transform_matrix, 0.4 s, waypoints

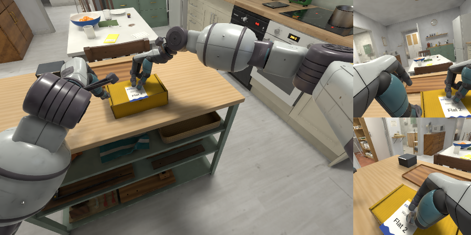R 828 -124 98, -24 52 -82, 91 41 0, 0, tips 20 43 154, 24 71 155, 9 54 93. L 735 10 192, 51 -29 -81, -86 -25 -45, 36, tips 21 -19 153, 21 -97 154, 9 -54 93. Base. Camera 217 -33 515, 63 -28 -72, -41 -91 0
right matrix: -0.336 0.911 -0.239 0.828 0.749 0.412 0.518 -0.124 0.571 -0.005 -0.821 0.098; gripper: 0.000; thumb: 0.020 0.043 0.154; index: 0.024 0.071 0.155; middle: 0.009 0.054 0.093
left matrix: 0.069 -0.855 0.514 0.735 -0.922 -0.251 -0.294 0.010 0.381 -0.454 -0.806 0.192; gripper: 0.036; thumb: 0.021 -0.019 0.153; index: 0.021 -0.097 0.154; middle: 0.009 -0.054 0.093
base: 0.000 0.000 0.000

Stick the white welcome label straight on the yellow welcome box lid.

right matrix: -0.344 0.907 -0.244 0.822 0.746 0.422 0.515 -0.121 0.570 -0.005 -0.822 0.089; thumb: 0.021 0.045 0.153
left matrix: 0.076 -0.861 0.502 0.731 -0.924 -0.251 -0.290 0.044 0.376 -0.442 -0.815 0.200; gripper: 0.038; thumb: 0.021 -0.017 0.153; index: 0.022 -0.098 0.154; middle: 0.009 -0.055 0.092
base: 0.000 0.001 0.001
